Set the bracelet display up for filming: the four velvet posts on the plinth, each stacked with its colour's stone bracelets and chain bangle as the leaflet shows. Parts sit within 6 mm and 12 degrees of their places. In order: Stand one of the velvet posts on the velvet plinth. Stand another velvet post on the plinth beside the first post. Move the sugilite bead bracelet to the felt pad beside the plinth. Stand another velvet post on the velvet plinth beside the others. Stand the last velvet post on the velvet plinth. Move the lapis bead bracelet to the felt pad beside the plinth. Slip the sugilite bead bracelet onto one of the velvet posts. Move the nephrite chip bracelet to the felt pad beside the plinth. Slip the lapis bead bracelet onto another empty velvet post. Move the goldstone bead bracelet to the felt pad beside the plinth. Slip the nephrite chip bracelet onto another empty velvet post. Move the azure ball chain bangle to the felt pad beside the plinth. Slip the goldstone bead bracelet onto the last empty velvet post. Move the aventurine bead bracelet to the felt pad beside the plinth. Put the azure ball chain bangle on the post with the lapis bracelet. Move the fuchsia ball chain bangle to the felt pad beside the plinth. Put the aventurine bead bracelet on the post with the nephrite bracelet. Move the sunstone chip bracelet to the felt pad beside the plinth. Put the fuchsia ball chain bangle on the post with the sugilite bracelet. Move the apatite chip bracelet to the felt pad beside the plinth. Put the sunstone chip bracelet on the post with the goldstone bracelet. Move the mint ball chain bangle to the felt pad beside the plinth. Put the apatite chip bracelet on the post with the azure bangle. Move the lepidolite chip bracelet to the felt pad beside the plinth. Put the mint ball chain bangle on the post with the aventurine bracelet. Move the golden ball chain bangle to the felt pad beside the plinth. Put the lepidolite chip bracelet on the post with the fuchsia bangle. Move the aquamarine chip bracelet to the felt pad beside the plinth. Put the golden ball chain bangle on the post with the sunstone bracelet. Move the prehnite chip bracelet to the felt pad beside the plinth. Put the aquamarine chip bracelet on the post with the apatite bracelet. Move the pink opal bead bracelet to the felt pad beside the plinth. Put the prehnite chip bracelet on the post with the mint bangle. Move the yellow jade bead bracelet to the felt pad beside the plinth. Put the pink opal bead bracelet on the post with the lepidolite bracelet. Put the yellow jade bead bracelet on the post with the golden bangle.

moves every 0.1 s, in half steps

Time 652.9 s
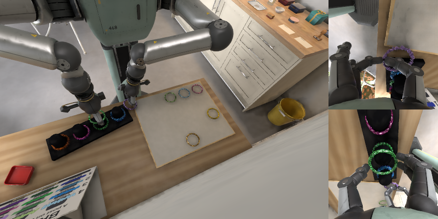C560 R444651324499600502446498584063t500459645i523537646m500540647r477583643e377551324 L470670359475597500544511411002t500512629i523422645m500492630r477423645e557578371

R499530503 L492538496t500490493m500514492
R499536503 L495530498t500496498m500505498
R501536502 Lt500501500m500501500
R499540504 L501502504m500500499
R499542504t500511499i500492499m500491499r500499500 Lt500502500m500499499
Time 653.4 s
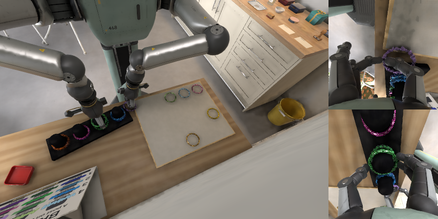C560 R444661324499600502446498584063t500459645i523537646m500540647r477583643e378557321 L469676358475597500544511411004t500513629i523422645m500491631r477423645e555582370

R501528502t500504500i500497500m500497500 Lt500502500
R501510502t500499500i500501500m500501500r500501500 Lt500504500m500497500
Lt500506500i500492496m500492500r500492496
Rt500499500i500501500m500501500 Lt500504500i500486492m500493500r500486492
Rt500499500i500501500m500501500r500499500 Lt500502500i500486492m500496500r500486492
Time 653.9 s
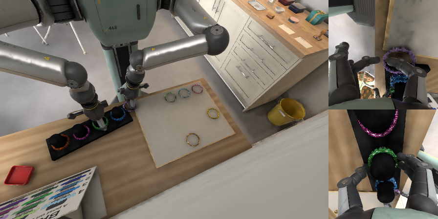C560 R444665324499600502446498584067t500457645i523539647m500542647r477584643e379559321 L469676358475597500544511411015t500518629i523415642m500485630r477416642e555582370

Rt500497500i500503500m500503500 Li500487491r500487492
Rt500493500i500508500m500506500r500506496 Li500490492r500491494
Rt500495500m500505500r500512493 Li500492494r500492494
Rm500502500r500513492 Lt500499500i500494495r500493495
Rt500499500r500510492 L503494501
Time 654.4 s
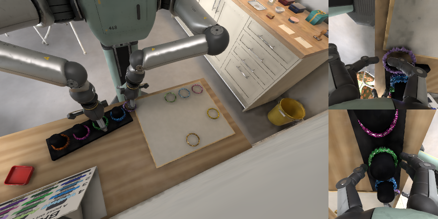C560 R444665324499600502446498584077t500452645i523546647m500547647r477591638e379559321 L469676358475597500544511411017t500518629i523400631m500484631r477401632e555582370

Rr500506495 L508478499
R503496503r500507494 L519462494500504500500
R506486506r500508493e511486501 L552470478501514496500
R510474509498498501500 L583486463502524493500
R515468514497500503500r500503497 L599494456504528494500
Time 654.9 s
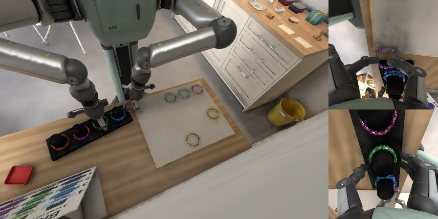C560 R445662324499600501446499584077t500451645i523547647m500547647r477601631e380556321 L479670353478597503535511407016t500517629i523397629m500484631r477398629e561576373

R522466522 L603498454504530492500
R536464532498500505500 L600498453502530493500
R546462541496500508500r500503497 L598498454502530493500e513470513
R552470546494500508500 L599496456501530491500
R554480547494500506500 L599496456499530492500
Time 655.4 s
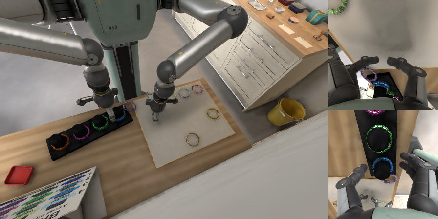C560 R454654333494600498446499584077t500451645i523547647m500547647r477600631e395549320 L507670340486598511508512401016t500517629i523397629m500484631r477398629e567569378

R552488548496500506500e591480501 L597496456499530492500
R552496546496500508500 L598496454499530490500
R548512543496500508500 L595498455499530490500
R546528543496498506500 L596498455499530490500
R543536538496498506500 L599498456499530490500
